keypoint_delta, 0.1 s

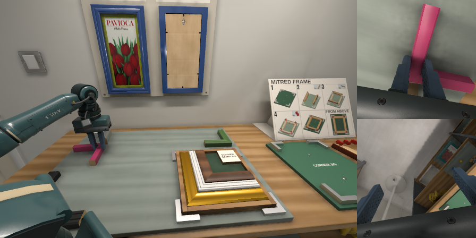R 461 30 -76, 0 100 0, -79 0 61, 110. L -312 321 465, 0 100 0, -99 0 -17, 19. Base. Head 37 24. Camera 366, 0 40 91, 100 0 0

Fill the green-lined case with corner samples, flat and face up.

L500500500510500502491500498 B500500500 E500500
